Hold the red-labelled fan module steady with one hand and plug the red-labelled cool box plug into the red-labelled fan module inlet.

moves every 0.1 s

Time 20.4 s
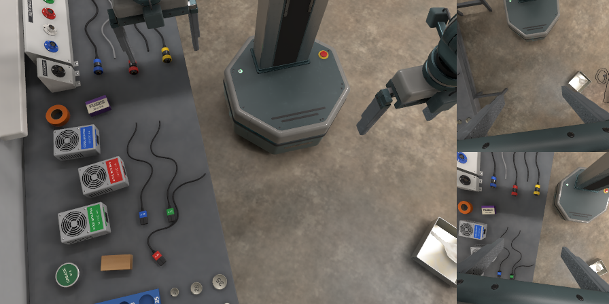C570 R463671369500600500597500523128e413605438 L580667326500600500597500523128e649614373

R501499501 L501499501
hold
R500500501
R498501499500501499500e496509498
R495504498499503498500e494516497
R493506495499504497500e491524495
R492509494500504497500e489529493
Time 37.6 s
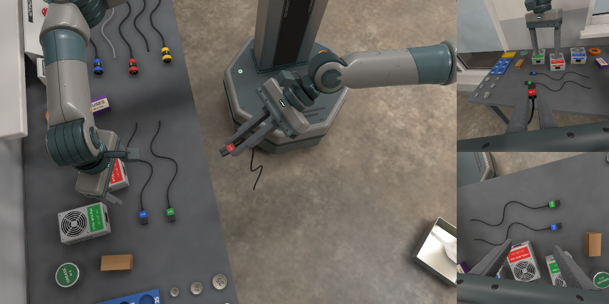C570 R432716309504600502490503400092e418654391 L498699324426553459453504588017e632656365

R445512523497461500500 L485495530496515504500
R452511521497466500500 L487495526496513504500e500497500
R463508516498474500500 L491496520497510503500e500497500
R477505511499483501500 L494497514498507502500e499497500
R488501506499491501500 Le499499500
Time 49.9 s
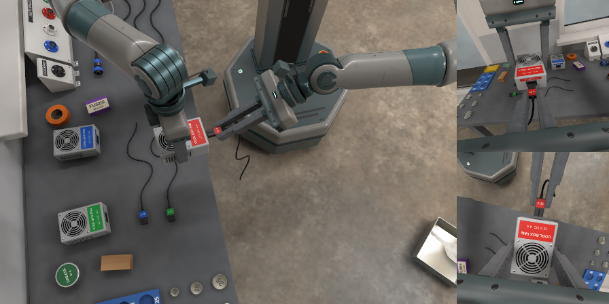C570 R469698326499600492532493406074e416651394 L491699333417547470469506595017e631658365

L491498499
L490498498
L489497498
R504498502 L488497498
R507498503 L487497498
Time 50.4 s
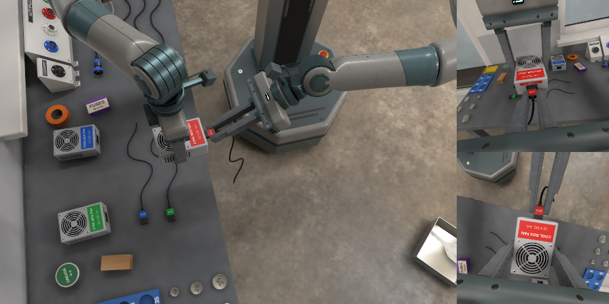C570 R468698326498600492531493405074e416651394 L487699332417547470469506595017e627657365

R509498504 L488497498
R512499505 L489497498
L490497499
R512499505
hold
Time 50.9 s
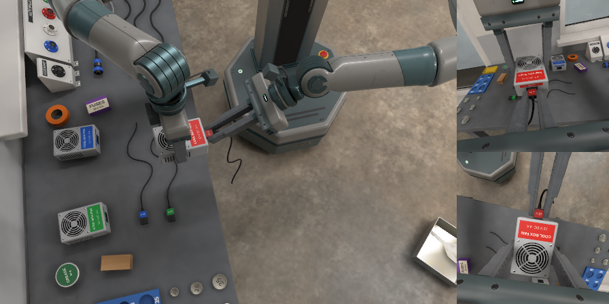C570 R469698326496600491531493405074e417651393 L486699331417547470469506595017e626656365

hold
R509499504 L493497500
R507499503 L495497501e493499500
R504499502 L499498502
R502499501 L502498503
R501498501 L503498503
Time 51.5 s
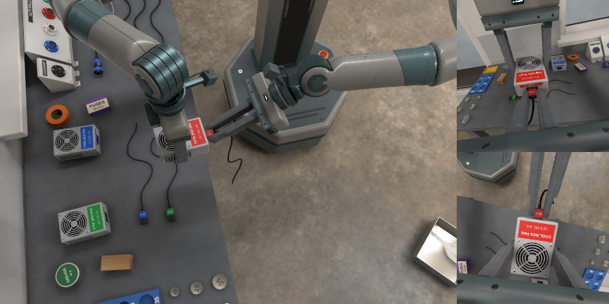C570 R469698326498600492532493405074e417651393 L487698332417547470469506595017e626657365

L503499503
hold
hold
R499498501 L503499503500500500524
hold
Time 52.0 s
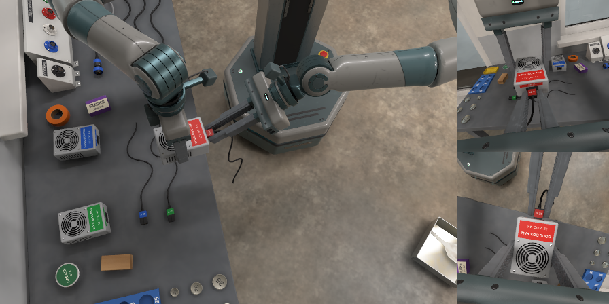C570 R469698326499600492532493406074e417651394 L487698332417547469468506595035e627657365

hold
hold
L502498502
L511493505
L523485509
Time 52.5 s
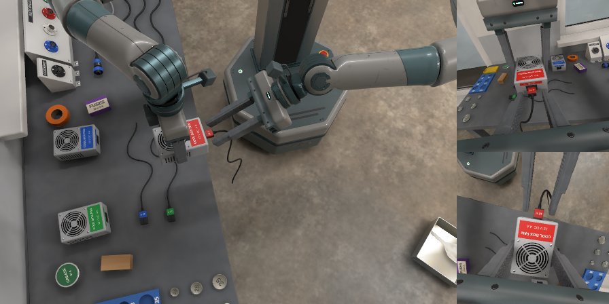C570 R469698326499600492532493406074e416651394 L489697333417547469468506595041e628657365

R500499501 L537472514e537482501
R497500501 L545461517e545470502
R486505499 L543456517e543463504
R472511497501500500500e494504510 L535459515e533466504
R456518493502500499500e492502517 L521471510e522473504
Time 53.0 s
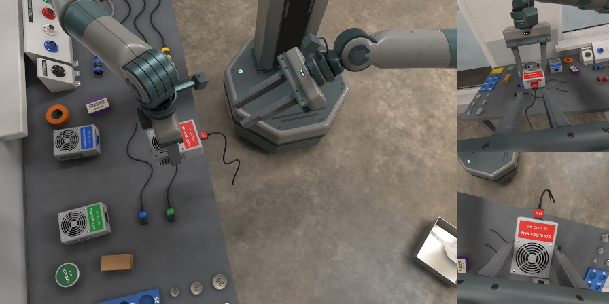C570 R464700325499600493532494406074e415652396 L505683338417546469468506595041e644648366

R443522490503500498500 L511483506500501500500
R435527489503499498500 L504494503
R432528489
R431529489502499499500
R431529489502499499500
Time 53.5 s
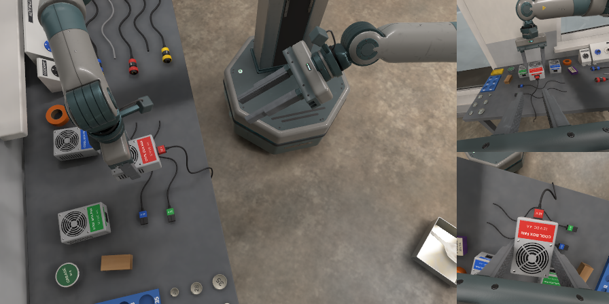C570 R437712320502600498533497406074e412652403 L506680339417546470469506595041e647644367

R433534490502499499500
R439540490502499500500
R452547493502499500500
R466549495
R481541498
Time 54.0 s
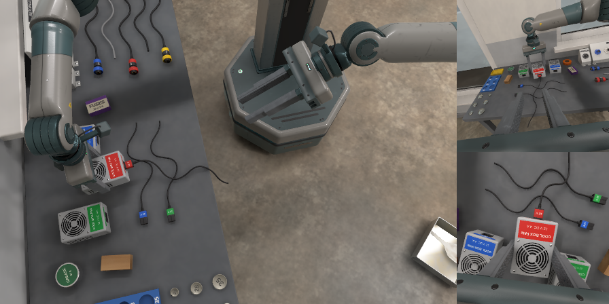C570 R417728316504600501534500406074e413655401 L506680339417546470469506595041e647644367

R492528499
R498516500
R500509501
R501505501
hold
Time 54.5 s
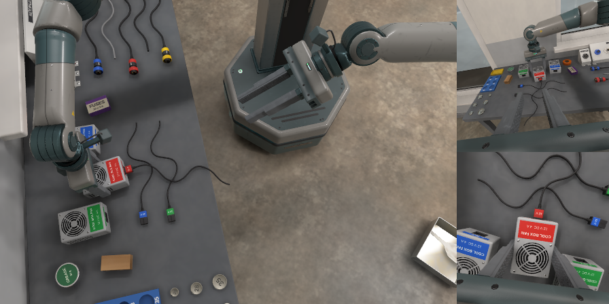C570 R414737316503600501534500406074e414657400 L506680339417546470469506595041e647644367

hold
hold
R501500501500500500516
hold
R501499501
hold
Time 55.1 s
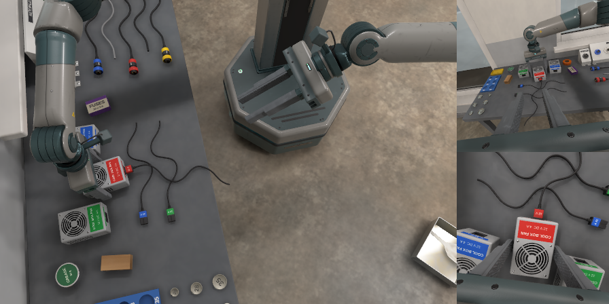C570 R415738316504600501534500406090e414657399 L506680339417546470469506595041e647644367

R501494501
R501487501
R500474501
R500457501
R500442501
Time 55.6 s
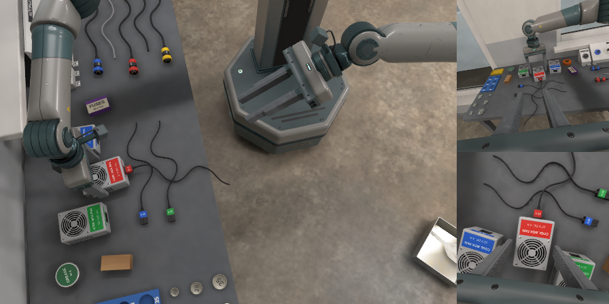C570 R414729315503600501534500406090e413656400 L506680339417546470469506595041e647644367

R500432501
R500434501
R500444501
R500461501e502492493 L501499501
R500477502
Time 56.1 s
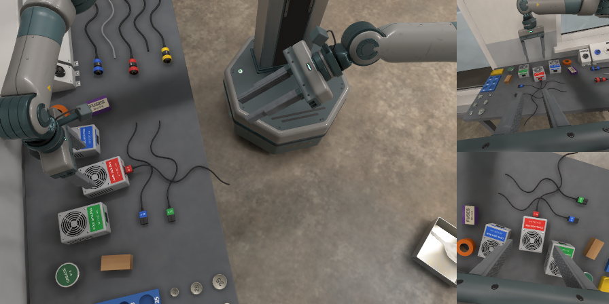C570 R414706315504600501534500406090e414652399 L506680339417546470469506595041e647644367

hold
hold
R501498501
hold
hold
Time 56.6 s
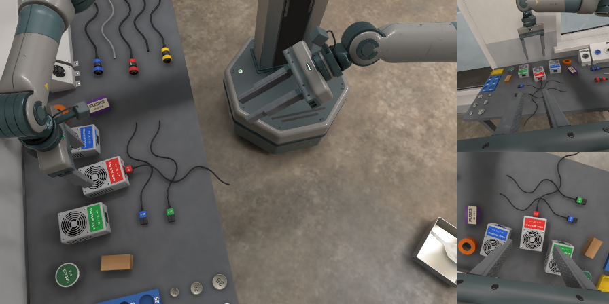C570 R414705315504600501534500406090e414651399 L506680339417546470469506595041e647644367

hold
hold
hold
hold
hold
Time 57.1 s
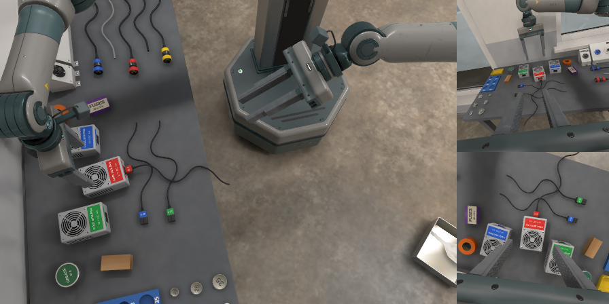C570 R414705315504600501534500406090e414651399 L506680339417546470469506595041e647644367

hold
hold
hold
hold
hold
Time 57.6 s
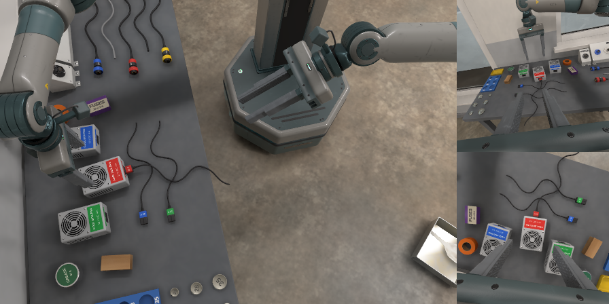C570 R414705315504600501534500406090e414651399 L506680339417546470469506595041e647644367

done
